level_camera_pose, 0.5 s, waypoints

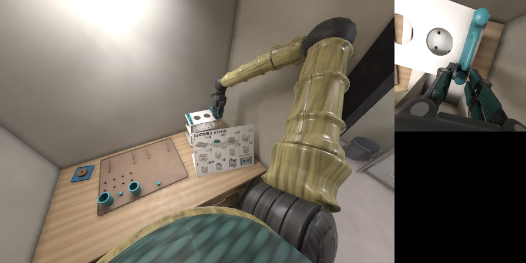R 149 574 792, 0 100 0, 94 0 33, 32. Base. Head -36 43. Camera 829, 0 68 73, 100 0 0
R537643448500600500594500533032 B500500500 E500500

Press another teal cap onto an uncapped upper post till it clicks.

R525628440 E501500
